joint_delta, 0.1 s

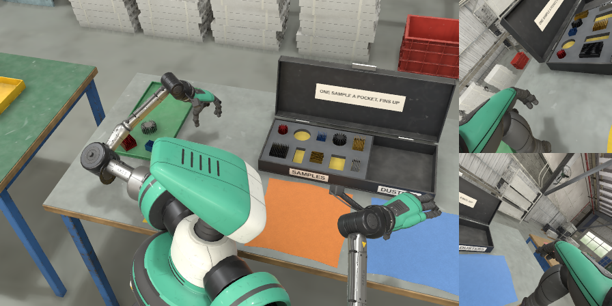R joints 20 111 42 125 87 -68 53, 498 -250 315, 43 0 -90, 90 0 43, 96, tips 15 -12 123, 21 106 124, 4 106 125, -13 107 122, -28 104 102. L joints 124 121 -78 119 92 -80 6, 369 521 124, 0 0 -100, -99 -13 0, 72, tips 15 -3 125, 24 -90 126, 6 -90 125, -10 -40 66, -21 -39 60. Torso joints 118. Base. Camera -150 -657 1253, 32 62 -71, 86 -50 -6

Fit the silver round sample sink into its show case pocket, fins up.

R504503505496506497497500 L497551515479499494474500t500500500i500501500m500500500r500500500l500500500 T497 B500500500
